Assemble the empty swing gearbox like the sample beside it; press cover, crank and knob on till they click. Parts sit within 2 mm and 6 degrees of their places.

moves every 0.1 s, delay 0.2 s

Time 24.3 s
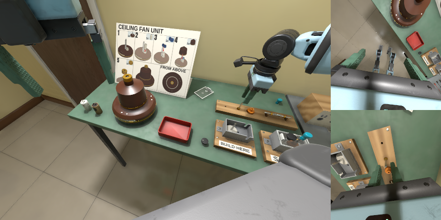C549 R585595340501600499532501595027e630523280 L462537292500600501596500528110e399501251

hold
hold
R500500500501500500474
hold
hold
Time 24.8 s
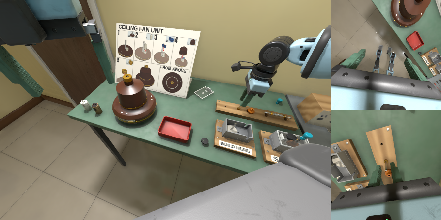C549 R585597340501600499532501595024e630524281 L462537292500600501596500528110e399501251

hold
hold
hold
R500488500
R500475498e502497496
R496466491e505497492
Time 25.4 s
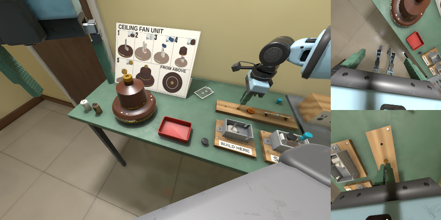C549 R585597339501600499532500595005e631524280 L462537292500600501596500528110e399501251

R492464481e506497490
R488471471e508500488
R485480463
R483488459
R481493457
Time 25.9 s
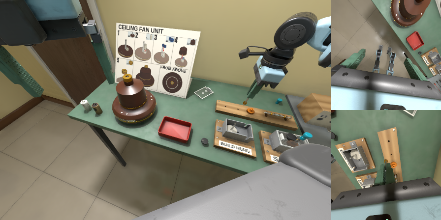C549 R581580330501600500532500595005e635524274 L462537293500600501596500528110e399502251

R481500458
R483508461
R490522476
R497532492
R500529500
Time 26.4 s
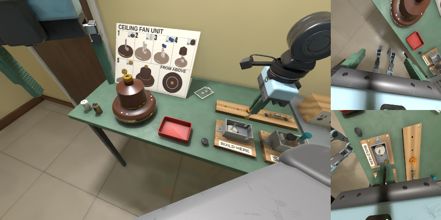C549 R571580308501600500532499595005e638528270 L462537293500600501596500528110e399502251

R500518500
R500508500
R500502500
hold
hold
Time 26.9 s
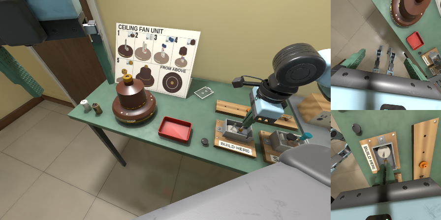C549 R571591307501600499532500595005e638530271 L462537293500600501596500528110e399502251

R500501500
R500503500
R500504500
R500504500
R500505500
R500505500
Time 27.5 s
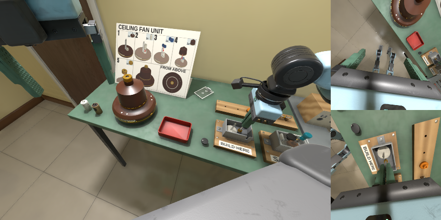C549 R571592307501600499532500595005e638530271 L462537293500600501596500528110e399501251

R500504500
R500504500
R500505500
R500505500
R500500500
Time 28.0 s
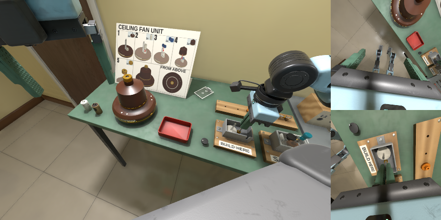C549 R571595307501600500532500595005e638531271 L462537293500600501596500528110e399502251

hold
hold
hold
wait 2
R500500500500500500514
hold
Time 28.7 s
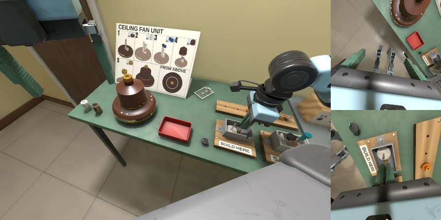C549 R571595307501600499532500595005e638531271 L462537293500600501596500528110e399502251

hold
hold
R500494500
R500482500
R506477507
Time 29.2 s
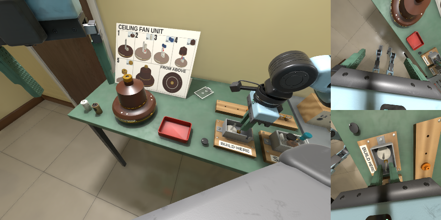C549 R571594307501600499532500595019e638530271 L462537293500600501596500528110e399501251

R518483520
R529492530500500500514
R533499535
R533506535
R532512535
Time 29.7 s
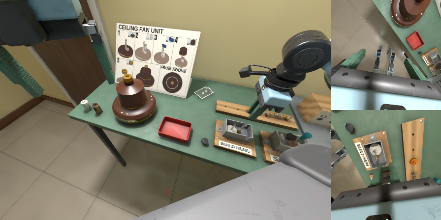C549 R580586317500600500532500595032e640533268 L462537293500600501596500528110e399502251

R529518532500500499500
R525524526
R518526519
R509521510
R502513504
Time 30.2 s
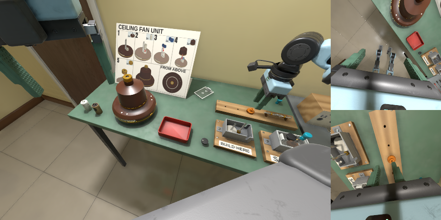C549 R596595334500600499532501595033e638532271 L462537293500600501596500528110e399501251

R500506501
R500502500500500500500
hold
hold
R500506500
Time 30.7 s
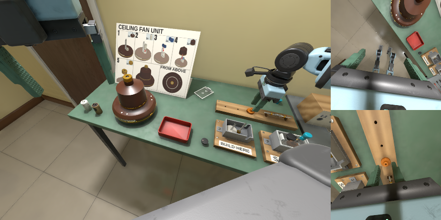C549 R597600335501600499532501595033e638532272 L462537293500600501596500528110e399502251

R499512501
R499512501
R499508500
R500504500
hold
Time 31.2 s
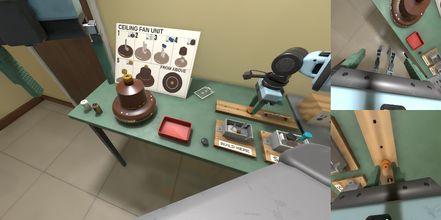C549 R597604336501600499532501595033e637532273 L462537293500600501596500528110e399501251

R500500500
R499500500500500500468
hold
R500500500
hold
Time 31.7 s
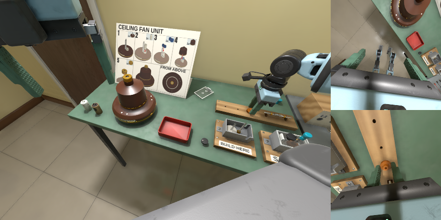C549 R596605336501600499532501595016e637532273 L462537293500600501596500528110e399501251

hold
hold
R499488499
R497475497
R491467490
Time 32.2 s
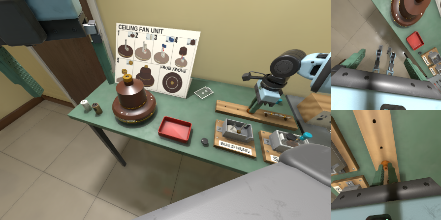C549 R596603335501600499532501595013e637532273 L462537293500600501596500528110e399501251

R485466482
R478471475e504504494
R473478471
R471486468
R469491466
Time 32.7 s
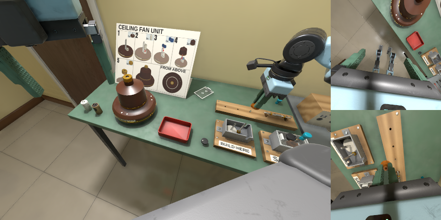C549 R587587325501600500532500595013e639533269 L462537293500600501596500528110e399502251

R470496467
R473500471
R481503479
R489504487
R495503494
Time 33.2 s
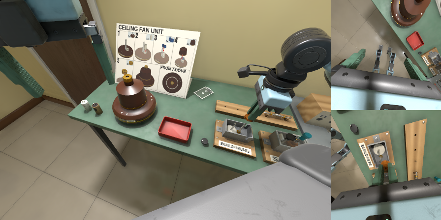C549 R572585309502600499532500595013e638529270 L462537293500600501596500528110e399502251

hold
hold
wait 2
R499502500
R499504501
R500505501
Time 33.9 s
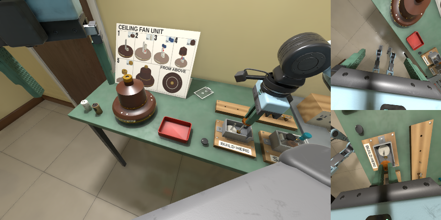C549 R571586308501600499532501595013e638528271 L462537293500600501596500528110e399502251

R500505500
R500505499
R500505500
R500505500
R500505500
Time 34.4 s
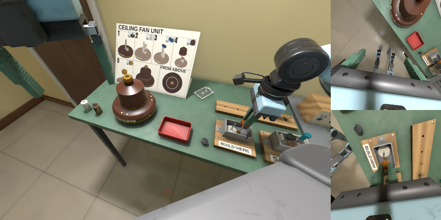C549 R571589308501600499532501595013e638529271 L462537293500600501596500528110e399502251

R500505500
R500505500
R500505500
R500505500
R500506500
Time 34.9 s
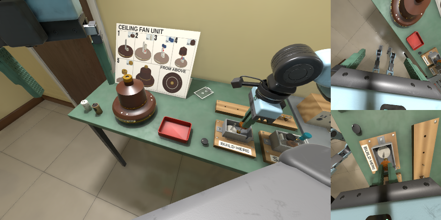C549 R571592308501600499532501595013e638529271 L462537293500600501596500528110e399502251

R500506500
R500505500
R500505500
R500505500
R500505500
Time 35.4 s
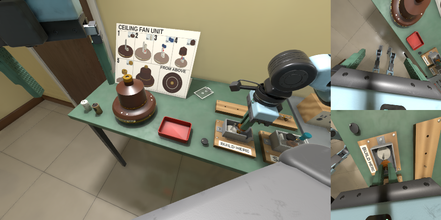C549 R571595308501600499532501595013e638530272 L462537293500600501596500528110e399502251

R500505500
R500505500
R500505501
R500505501
R500505500
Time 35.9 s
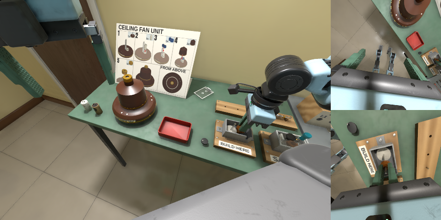C549 R571598307501600499532501595013e637530272 L462537293500600501596500528110e399502251

R500505500
R500506500
R500506500
R500505500
R500500500
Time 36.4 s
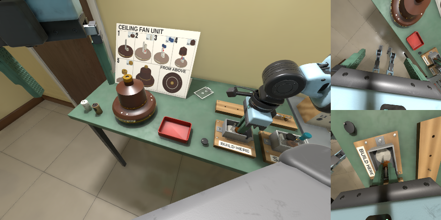C549 R571600308501600499532501595013e637530273 L462537293500600501596500528110e399502251

hold
hold
hold
hold
hold
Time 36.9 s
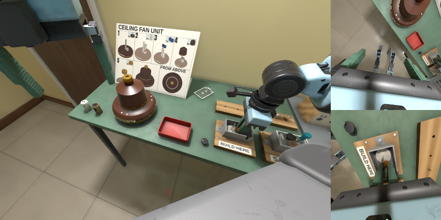C549 R571600308501600499532501595013e637530273 L462537293500600501596500528110e399502251

R500500500500500500510
hold
hold
hold
R500495500
R500482500
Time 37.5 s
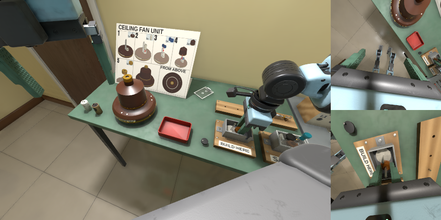C549 R571600308501600499532501595023e637530273 L462537293500600501596500528110e399502251

R502471501500502500500
R509465504500506500500
R520469508500513500540
R533483513500525500540
R542496516500535500540
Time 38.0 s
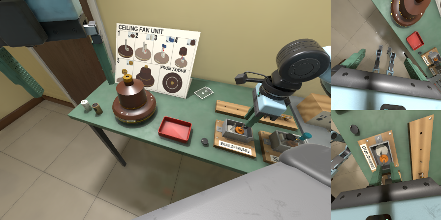C549 R574587309501600499539500592023e639530270 L462537293500600501596500528110e399502251

R545502517500538500540
R546505518500538500540
R545507518500538499540
R545510518500539499527e502516490
R544513518500539499500e501513492
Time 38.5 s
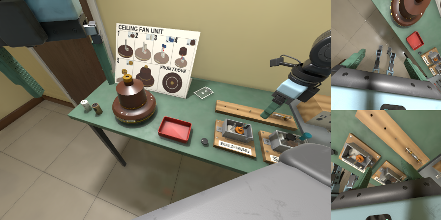C549 R599586319499600499590501543097e644552260 L462537293500600501596500528110e399502251

R542518516500538499500e500512494
R536524514500536499500e500510495
R528526511500531499500e500508496
R516522506500520499500e500506497
R506515502500510499500e500504498
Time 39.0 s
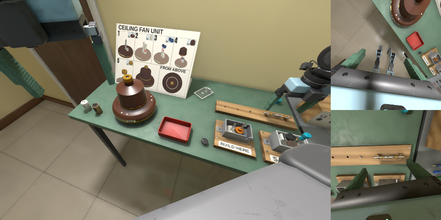C549 R618595326499600499598500481110e644557257 L462537293500600501596500528110e399502251

hold
hold
hold
hold
R499508501
R497514502
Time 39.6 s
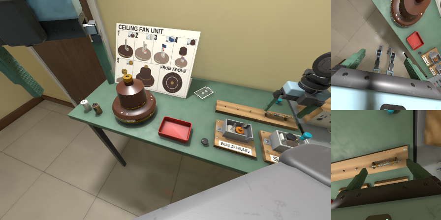C549 R621600327500600499595499468110e644559256 L462537293500600501596500528110e399502251

R498514501
R500511500
R500506500
hold
hold
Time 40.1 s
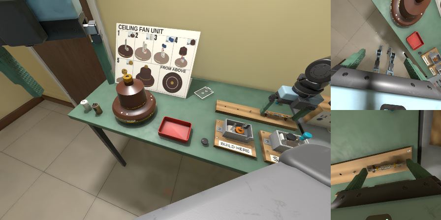C549 R620606328500600499595499468110e644559256 L462537293500600501596500528110e399502251

R500500500500500500460
R500500500500500500460
R500500500500500500460
R500500500500500500490
R500500500500500500490
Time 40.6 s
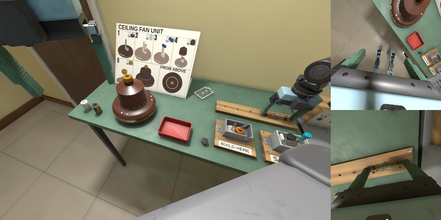C549 R620606328500600499595499468099e644559256 L462537293500600501596500528110e399502251

R500500500500500500490
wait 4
R499486499
R495474498500498500500
R483476492500484500500
R471483485500468500500
R465490482500462500500
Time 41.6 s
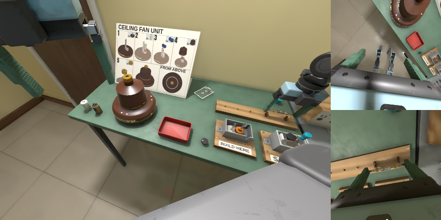C549 R616598326500600499598499478099e644558256 L462537293500600501596500528110e399502251

R463495482500462500500
R463497482500462500500
R463498481499461501500
R463500481499461501500
R462501482500462500500
